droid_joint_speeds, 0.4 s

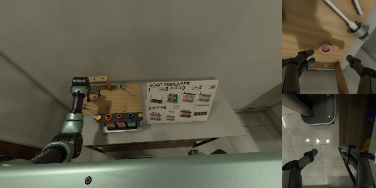R joints -58 31 134 17 -72 22, 129 -303 818, 0 0 -100, 100 0 0, 59, tips 0 -39 145, 12 38 146, -12 38 146. L joints 21 10 78 0 -81 -82, 597 344 858, 30 16 -94, -19 98 11, 82, tips 0 54 146, 12 -47 146, -12 -43 145. Torso joints 796. Base. Camera 123 -4 1545, 56 -3 -83, -5 -100 0

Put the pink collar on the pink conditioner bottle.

[-0.01, 0.00, 0.00, 0.00, 0.01, 0.00, 0.52, 0.000, 0.000, 0.000, 0.000, 0.000, 0.000, 0.000, 0.000, 0.000, 0.56, 0.07, -0.88, 0.34, -0.30, 0.23, 0.56, 0.000, -0.027, -0.015, 0.000, 0.029, -0.034, 0.000, 0.020, -0.023, 0.000, 0.000, 0.000, 0.000]
